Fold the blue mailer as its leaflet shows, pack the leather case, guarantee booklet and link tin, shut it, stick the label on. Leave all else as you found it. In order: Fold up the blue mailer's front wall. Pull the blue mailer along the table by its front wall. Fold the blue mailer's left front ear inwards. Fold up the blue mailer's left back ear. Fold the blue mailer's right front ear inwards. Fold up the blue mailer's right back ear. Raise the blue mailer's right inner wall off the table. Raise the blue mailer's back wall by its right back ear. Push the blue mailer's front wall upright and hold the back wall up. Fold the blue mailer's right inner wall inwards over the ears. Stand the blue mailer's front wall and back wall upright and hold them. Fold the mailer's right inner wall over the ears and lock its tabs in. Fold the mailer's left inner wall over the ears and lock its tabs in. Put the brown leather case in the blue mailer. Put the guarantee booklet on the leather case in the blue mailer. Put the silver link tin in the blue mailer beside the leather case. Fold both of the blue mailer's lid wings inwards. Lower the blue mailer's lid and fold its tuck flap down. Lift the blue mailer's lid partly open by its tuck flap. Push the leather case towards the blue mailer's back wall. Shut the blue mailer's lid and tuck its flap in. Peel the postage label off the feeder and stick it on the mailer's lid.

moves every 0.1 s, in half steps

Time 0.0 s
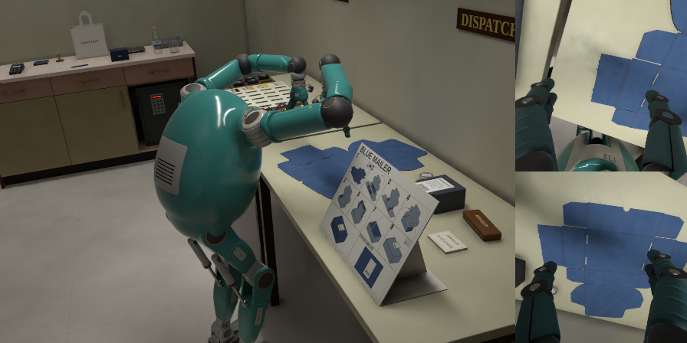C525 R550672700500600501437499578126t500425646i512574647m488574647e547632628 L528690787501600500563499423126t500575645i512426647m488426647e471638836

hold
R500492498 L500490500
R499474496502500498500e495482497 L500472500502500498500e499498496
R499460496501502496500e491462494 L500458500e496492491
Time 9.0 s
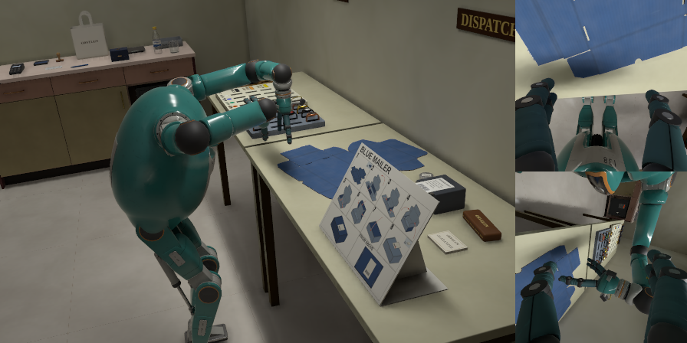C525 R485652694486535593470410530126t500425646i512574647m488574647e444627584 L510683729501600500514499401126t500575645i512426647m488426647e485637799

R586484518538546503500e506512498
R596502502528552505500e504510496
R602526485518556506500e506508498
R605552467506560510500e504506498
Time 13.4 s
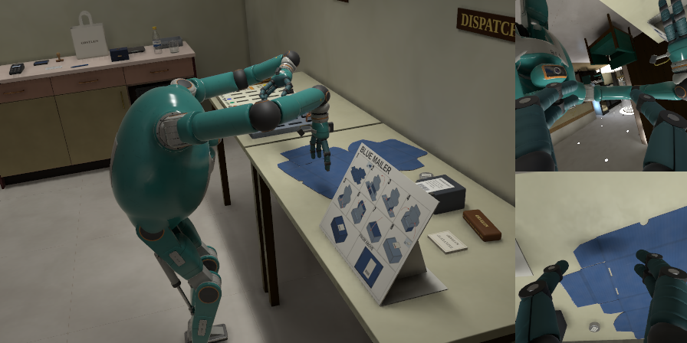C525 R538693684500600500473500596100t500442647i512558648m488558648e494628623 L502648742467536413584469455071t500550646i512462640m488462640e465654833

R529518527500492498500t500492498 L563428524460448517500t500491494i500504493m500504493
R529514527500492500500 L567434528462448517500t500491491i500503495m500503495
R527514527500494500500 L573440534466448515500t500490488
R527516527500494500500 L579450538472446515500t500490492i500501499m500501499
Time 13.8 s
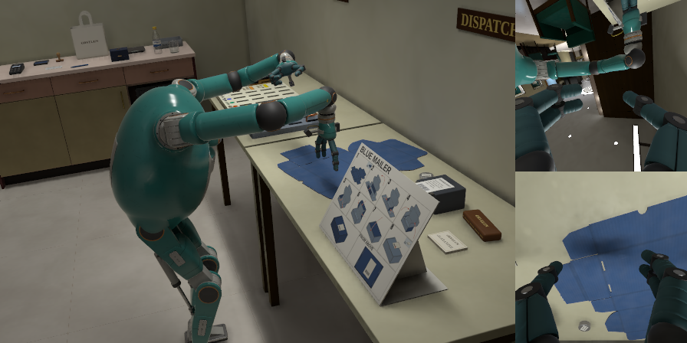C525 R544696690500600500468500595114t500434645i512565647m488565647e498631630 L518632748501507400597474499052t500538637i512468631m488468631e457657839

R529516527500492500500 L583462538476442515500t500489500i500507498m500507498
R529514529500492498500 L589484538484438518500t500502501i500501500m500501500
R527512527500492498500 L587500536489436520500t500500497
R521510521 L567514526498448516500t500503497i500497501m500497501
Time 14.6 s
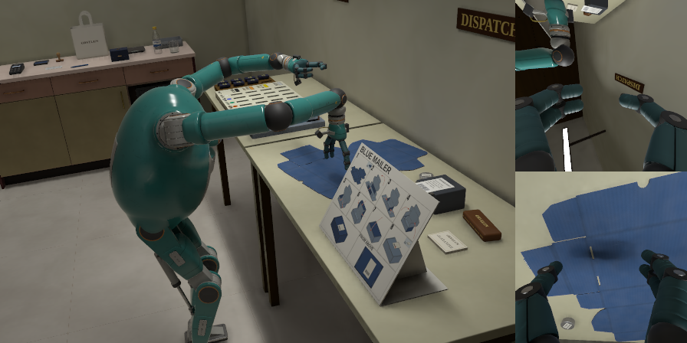C525 R553701700500600500460500592114t500434645i512565647m488565647e503637644 L547633759566505425575495566046t500532630i512469631m488469631e447640846

R510504508500496498500 L518524506508480510500
R508504508 L512524502508484510500
R506504506500498500500 L510526500510486508500
R506504506 L508524500510486508500
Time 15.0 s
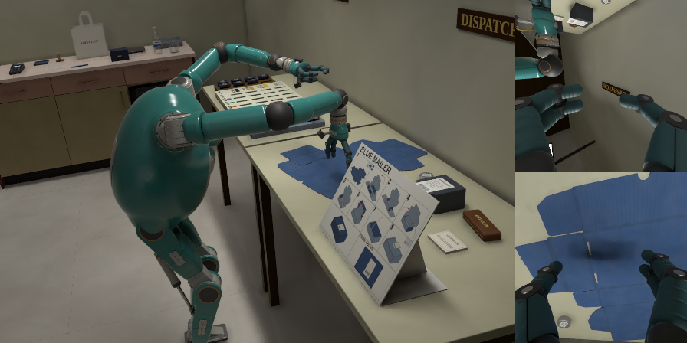C525 R555702702500600500458500591114t500434645i512565647m488565647e503638646 L550638760574513434566496575046t500532630i512469630m488469630e446622842

R506504506 L508526502508486510500
R508502506500498500500 L510524504508486510500
R508502506 L512526504510486508500
R510506510500498500500 L508534498516482510500e512426440
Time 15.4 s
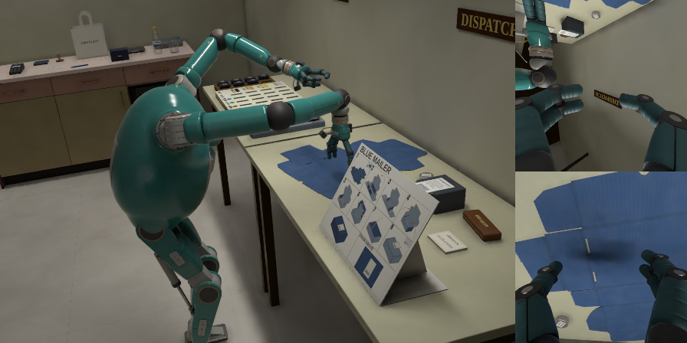C525 R557703703500600500457500590114t500434645i512565647m488565647e504638649 L552643760580521443559495581046t500532630i512469630m488469630e447607834

R516508514500496500500e503502526 L502554492524476519500e516406410
R518510518500494498500 L500568492529472523500e523398381
R520506519500494498500 L496564492531474523500e523416379
R520510517 L488566488531478525500e523448399
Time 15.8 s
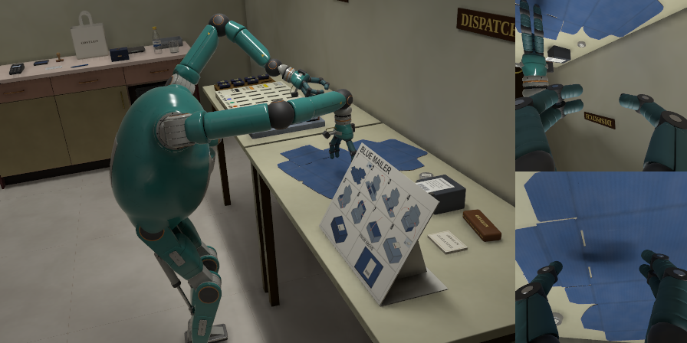C525 R560704707500600500454500589114t500434645i512565647m488565647e504639656 L552656759584542464545486588046t500532630i512469630m488469630e452588812

R520512519500496500500 L484566484529482525500e524472415
R516506516 L481564477527484525500e524480415
R508502508 L477568467527488529500e526484407
R502500500500498500500 L475570461525490533500e527490401
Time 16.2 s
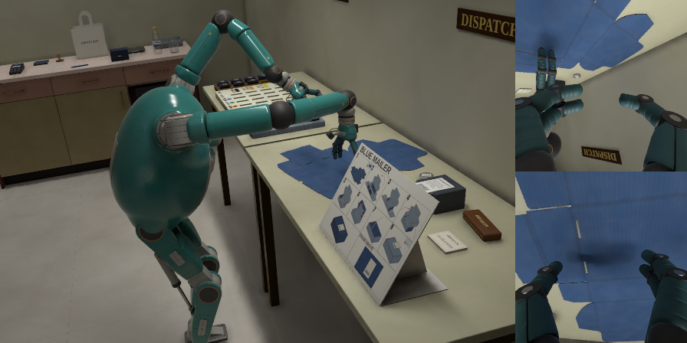C525 R563706710500600500452500588114t500434645i512565647m488565647e505642662 L548671755577563485538474589046t500532630i512469630m488469630e457584794

L471566455521494533500e523496401
L469566455519498533500e522508413
L469562451517500532500e529522447
L463564441515500534500e546546489
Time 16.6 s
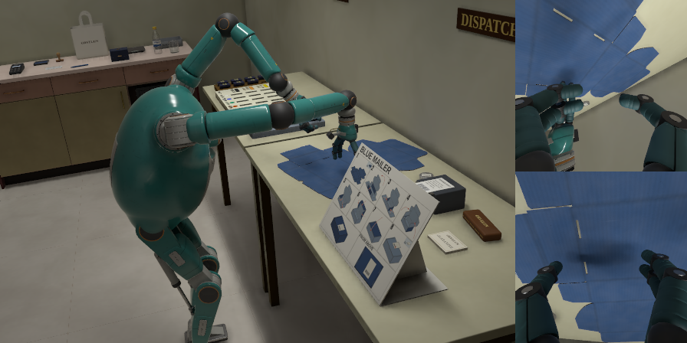C525 R563706710500600500451500587114t500434645i512565647m488565647e505642662 L542685745560580498543470585046t500532630i512469630m488469630e463586777

L454568435515502538500e560566512
L448570433513504540500e564580512
L448558429511504538500e552572485
L444556429511504538500e541562459
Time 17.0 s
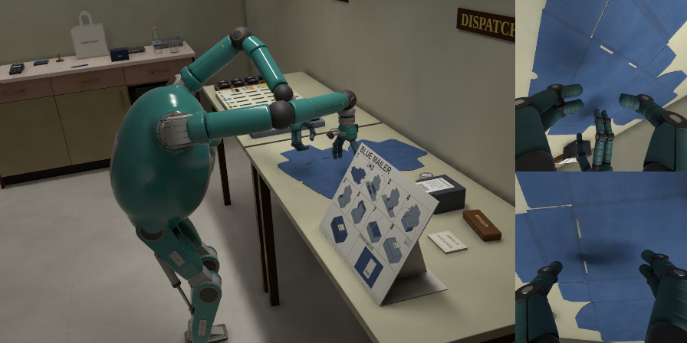C525 R563707710500600500451500587114t500434645i512565647m488565647e505642662 L530700731534594506552475582046t500532630i512469630m488469630e475601776

L446546431509504534500e527550447
L448542437507504528500
L457534451505502522500
L471520467504502516500
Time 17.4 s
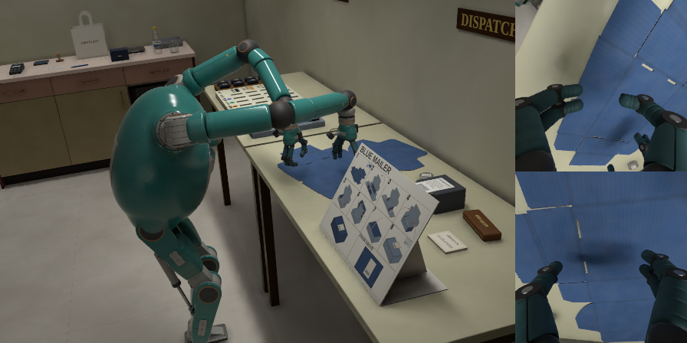C525 R563706710500600500451500587114t500434645i512565647m488565647e505642662 L519709717514598512559482579046t500532630i512469630m488469630e480611766

L482512482
L492504492500500504500
hold
hold
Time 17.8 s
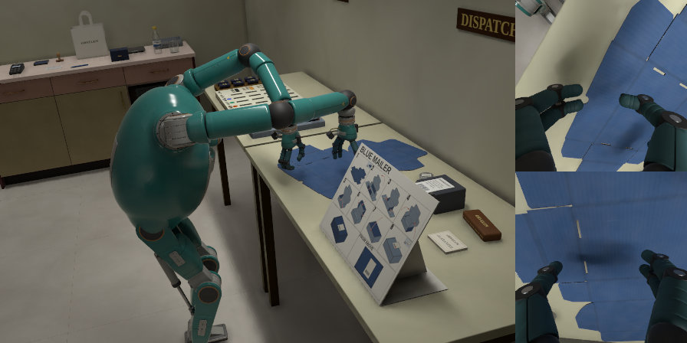C525 R563706710500600500451500587114t500434645i512565647m488565647e505642662 L516710715509599513560484579046t500532630i512469630m488469630e481613764

hold
hold
L502500500
L504502502
hold
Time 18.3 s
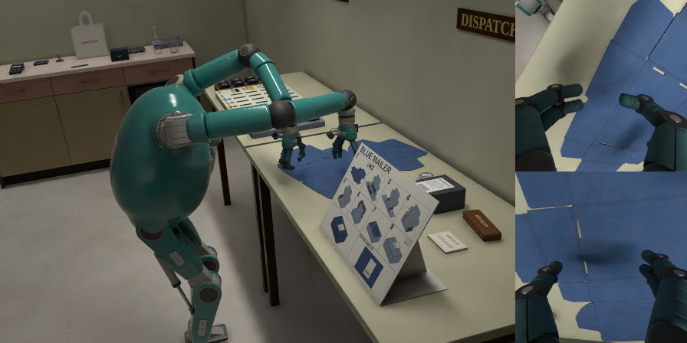C525 R563706710500600500451500587114t500434645i512565647m488565647e505642662 L517711715509599513560485579046t500532630i512469630m488469630e481614764

hold
hold
R500524510498498500500 L492532504500500498500
R497546522 L486562508e506520490
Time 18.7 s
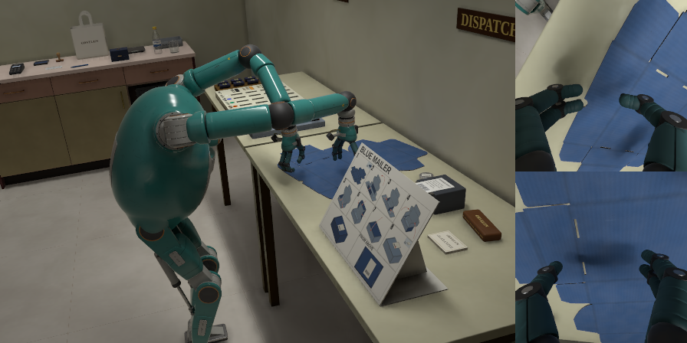C525 R563710711500600500451500587114t500434645i512565647m488565647e505643664 L516715716510599513560484579046t500532630i512469630m488469630e482614764

R497558528500496498500 L488560508
R499550524500496498500 L498534502
R498546514494498496500 L500516500
R500534506490500494500
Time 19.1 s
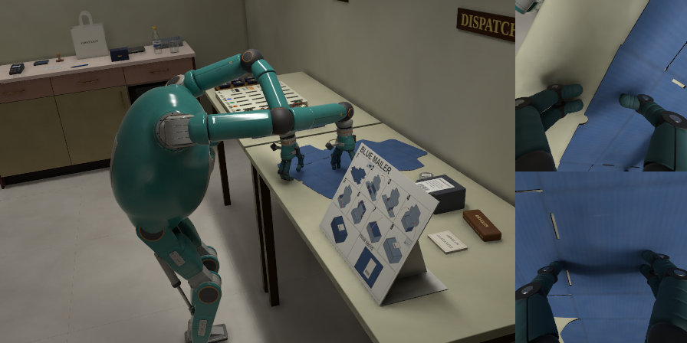C525 R563719715502600498449503586115t500434645i512566646m488565646e504649669 L515722716510599513560484579046t500532630i512469630m488469630e483619762

R500520502
hold
hold
R500520502494500498500i500499501
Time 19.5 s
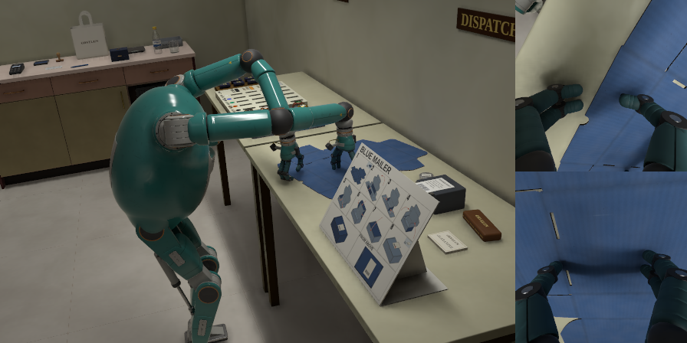C525 R563719715502600498449502586115t500434645i512566646m488566646e504650669 L515722716510599512560484579046t500532630i512469630m488469630e483619762

Rm500499501
hold
Ri500499502
L504498502
Rm500499501
Ri500498501
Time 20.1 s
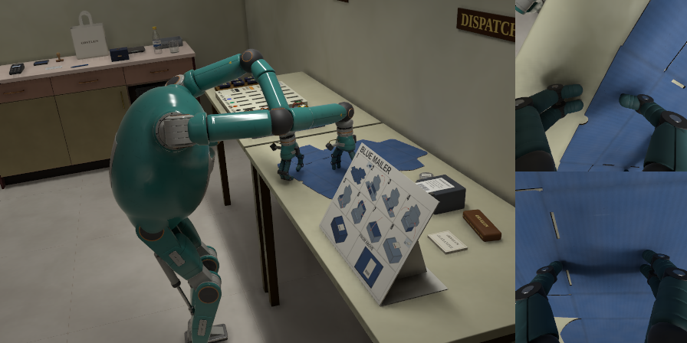C525 R563719715501600499449502586115t500434645i512566647m488566647e504650669 L515722716510599513560484579046t500532630i512469630m488469630e483619762

Ri500498501
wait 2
Ri500498501 L502504500
L502506500
hold
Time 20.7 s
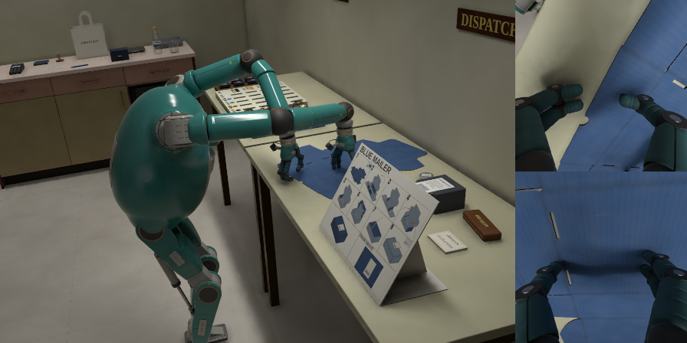C525 R563719715501600499449502586115t500434645i512566647m488565647e504650669 L515722716510599512560484579046t500532630i512469630m488469630e483619762

L504502502
hold
hold
Rm500499500
hold
L502502500
Ri500498501
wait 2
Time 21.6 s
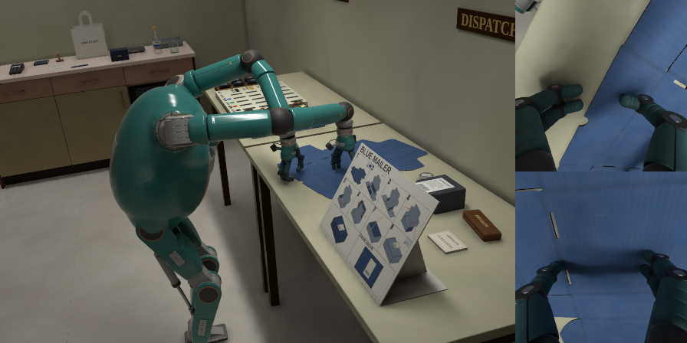C525 R563719715501600499449502586115t500434645i512566647m488565647e504650670 L515723716510599512560484579046t500532630i512469630m488469630e483619762

L502506500
L502508500
L502508502
Li500499501
Lm500499501
hold
L504506502
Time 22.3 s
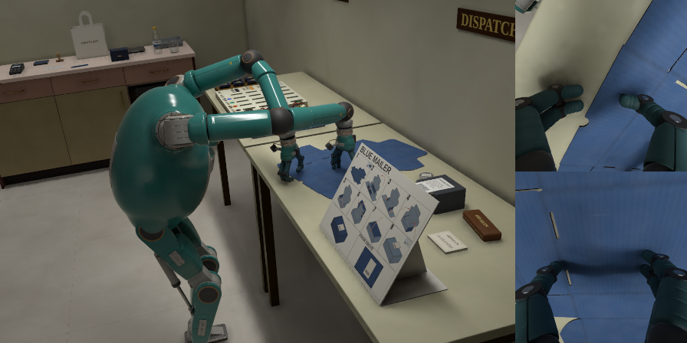C525 R563719715501600499449502586115t500434645i512565647m488565647e504650670 L515723716510599512560485579045t500532630i512470630m488470630e483620762

L512504504i500498502m500498502
R500522500 L522502509
L526504513
R498522498 L524504513
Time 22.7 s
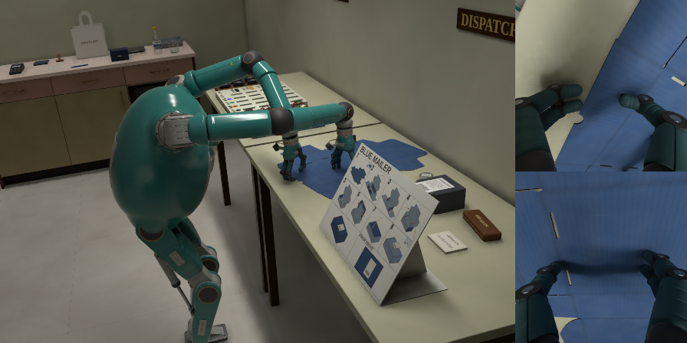C525 R563719715501600499449502586115t500434645i512566646m488565646e504650669 L518723717510599512560485579047t500532630i512468631m488468631e484621764

R496522498 L516496508506498494500
R496522496 L512488504512498488500i500500501m500502501e489480470
L508482502508498482500i500501500e483464472
L506480502499498476500i500501499m500507499e478452485
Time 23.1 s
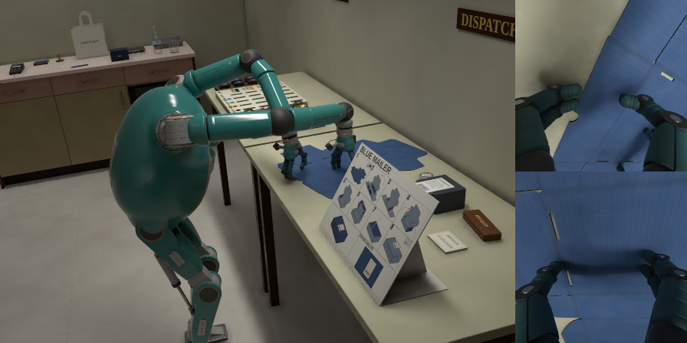C525 R563719715502600499450501586116t500434645i512566646m488566646e505650668 L519721718516597517559477578050t500532630i512468632m488463633e482617760

Ri500497502m500499501 L508488504487502470500m500508498
Ri500496502 L510498504477506467500m500510497
Rm500498501 L510502504473510467500m500511497
L514502502481528479500m500512496e492478514
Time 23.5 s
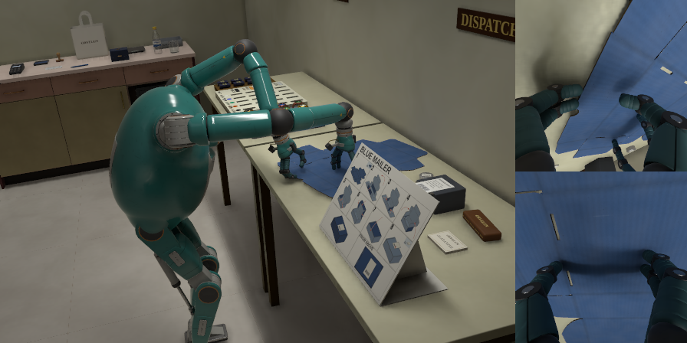C525 R563719715502600499450502587116t500434645i512566646m488566647e504650668 L519720718538592501557475578049t500532630i512469631m488463632e477607759

Ri500496502 L520500497494550494500m500513496e515510558
Rm500498500 L516502492518552502500m500503499e525532551
Ri500495502 L512500492542536503500m500497501e512530484
Rm500498500 L500492490556516497500m500495502e490510420
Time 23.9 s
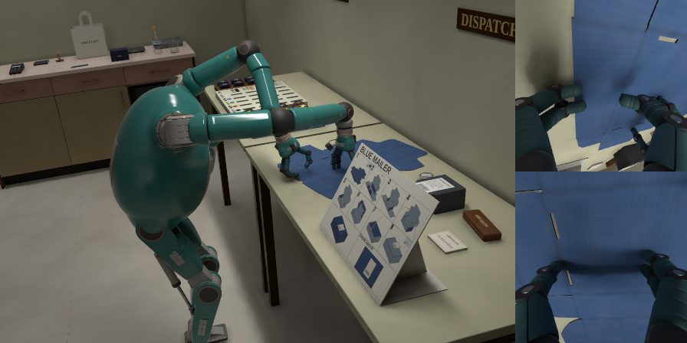C525 R563719715502600499449502586115t500434645i512566647m488565647e505650668 L523720717539592500579467552045t500532630i512469631m488472630e480611764

Rm500498500 L494482490556500483500e469496385
L496474498543494475500
L504470502525494475500
L512468508510498482500
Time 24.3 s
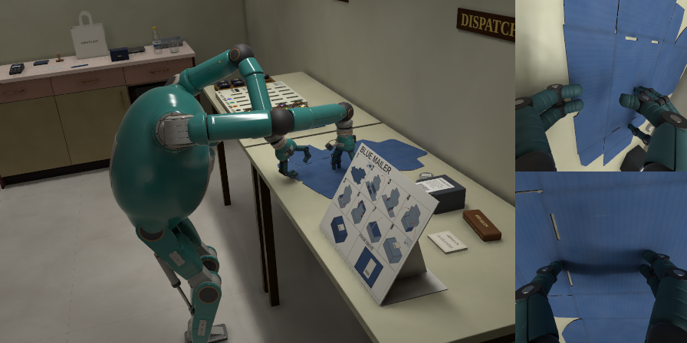C525 R563719715502600499450502586115t500434645i512566647m488564646e504650668 L522714716551581528571441539046t500532630i512469631m488469631e474610745

Ri500494501 L520460511504500492500
Rm500500501 L528458517
Ri500494502 L534462519
R498522498492498498500 L533470527
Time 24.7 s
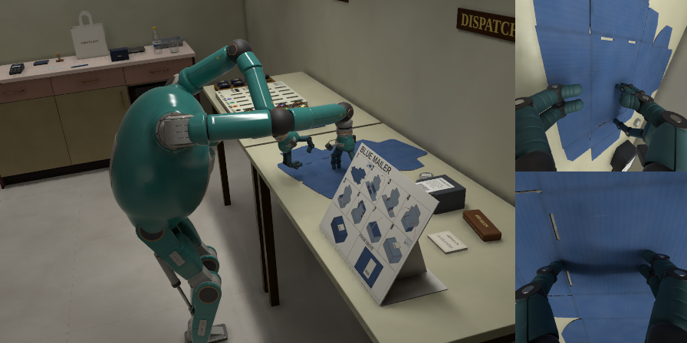C525 R563719715502600499450502586114t500434645i512566646m488564647e504650668 L528705720554578530569438538046t500532630i512469631m488469631e473605748

R500522500494498500500m500501500 L533478535e513494548
R502524502496498502500 L533490541e517502548
R504522504498500502500m500501500 L531502543498500502500
R504520504 L535512541496500508500
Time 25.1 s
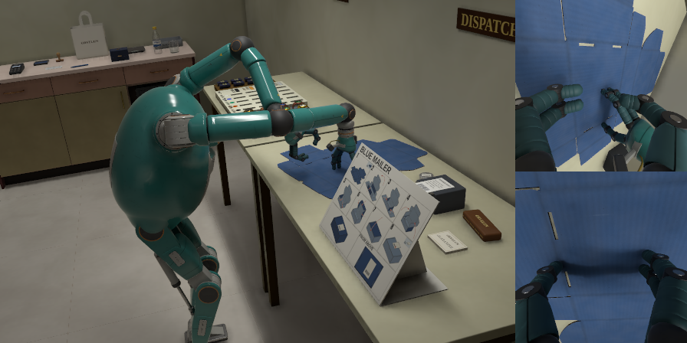C525 R563720715499600502449498586115t500433645i512566647m488564647e504651669 L534702728554579529569439538046t500532630i512469631m488469631e476605758

Rm500502500 L537530537492500516500
Rm500501500 L539534531487500522500
L541530525485500526500
L536522519487500524500
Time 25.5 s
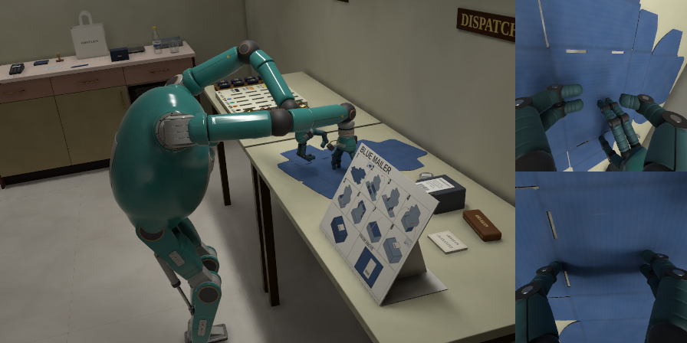C525 R563720716499600502449498586115t500433645i512565647m488566647e504651670 L542708734541588523577453543046t500532630i512469631m488469631e481613769

Rm500499500 L524516513490500516500
L514510506494502508500
hold
L490494494504500492500e493480480
